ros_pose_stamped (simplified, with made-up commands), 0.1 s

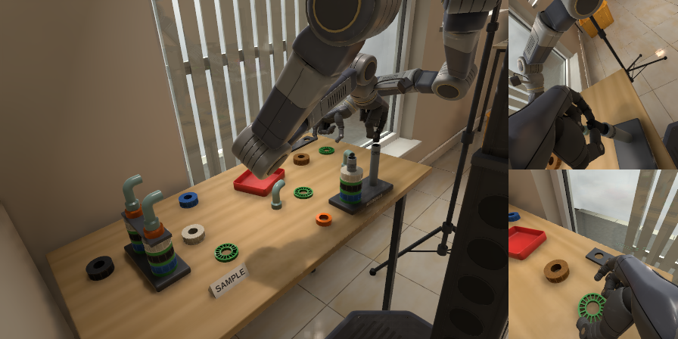R 494 -260 51, -21 56 -80, 94 35 0, 43, tips 15 7 119, 15 87 120, 6 43 74, -10 40 66, -22 39 60. L 228 -134 167, 0 1 -100, -17 98 1, 5, tips 18 -32 106, 18 -60 108, 6 -45 63, -10 -43 56, -22 -42 51. Base. Camera -208 634 534, 70 -54 -46, -65 -76 -9
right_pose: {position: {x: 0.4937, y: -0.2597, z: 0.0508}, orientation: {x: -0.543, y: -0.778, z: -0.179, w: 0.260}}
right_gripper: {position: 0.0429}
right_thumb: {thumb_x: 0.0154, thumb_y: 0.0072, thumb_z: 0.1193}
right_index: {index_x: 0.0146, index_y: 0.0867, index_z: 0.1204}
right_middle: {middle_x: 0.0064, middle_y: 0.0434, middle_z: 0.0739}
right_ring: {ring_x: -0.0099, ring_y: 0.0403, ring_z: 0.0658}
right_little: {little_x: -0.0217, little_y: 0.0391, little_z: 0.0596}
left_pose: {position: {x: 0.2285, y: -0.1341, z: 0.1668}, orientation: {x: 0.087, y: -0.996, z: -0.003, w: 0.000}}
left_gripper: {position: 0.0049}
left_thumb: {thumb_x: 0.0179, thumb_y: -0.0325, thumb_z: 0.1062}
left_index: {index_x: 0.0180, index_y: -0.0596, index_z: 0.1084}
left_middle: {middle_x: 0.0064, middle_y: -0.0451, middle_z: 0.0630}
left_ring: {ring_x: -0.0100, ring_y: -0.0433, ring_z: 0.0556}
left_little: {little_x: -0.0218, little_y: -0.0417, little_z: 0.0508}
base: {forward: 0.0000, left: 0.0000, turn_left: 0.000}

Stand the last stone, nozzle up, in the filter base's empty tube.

right_pose: {position: {x: 0.4936, y: -0.2594, z: 0.0512}, orientation: {x: -0.543, y: -0.778, z: -0.179, w: 0.260}}
right_gripper: {position: 0.0428}
right_thumb: {thumb_x: 0.0150, thumb_y: 0.0079, thumb_z: 0.1193}
right_index: {index_x: 0.0146, index_y: 0.0869, index_z: 0.1204}
right_middle: {middle_x: 0.0064, middle_y: 0.0435, middle_z: 0.0738}
right_ring: {ring_x: -0.0099, ring_y: 0.0403, ring_z: 0.0659}
right_little: {little_x: -0.0215, little_y: 0.0391, little_z: 0.0597}
left_pose: {position: {x: 0.2274, y: -0.1349, z: 0.1625}, orientation: {x: 0.085, y: -0.996, z: 0.001, w: 0.002}}
left_gripper: {position: 0.0000}
left_thumb: {thumb_x: 0.0179, thumb_y: -0.0381, thumb_z: 0.1028}
left_index: {index_x: 0.0193, index_y: -0.0506, index_z: 0.1039}
left_middle: {middle_x: 0.0064, middle_y: -0.0444, middle_z: 0.0626}
left_ring: {ring_x: -0.0103, ring_y: -0.0428, ring_z: 0.0558}
left_little: {little_x: -0.0213, little_y: -0.0413, little_z: 0.0512}
base: {forward: 0.0000, left: -0.0001, turn_left: 0.000}
